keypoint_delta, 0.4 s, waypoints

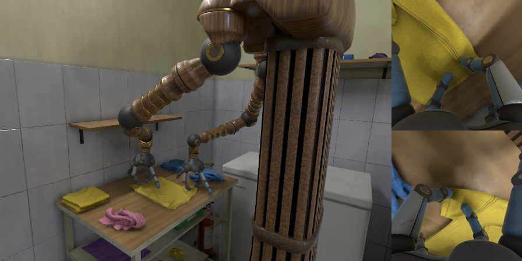R -2 573 1304, 0 100 1, -73 1 -69, 35, tips 0 -26 179, 145 0 159, 0 28 178, -146 0 158. L -307 550 1307, -9 99 -5, -65 -10 -75, 32, tips 0 26 179, 146 0 158, 0 -26 179, -146 0 158. Base. Camera 592, 0 17 98, 100 -3 0

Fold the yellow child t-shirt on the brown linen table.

R495501495492500493508500507t500506500i502500499m500495501r500500500 L500500500503501504497500497i499500500m500500500r500500500 B500500500
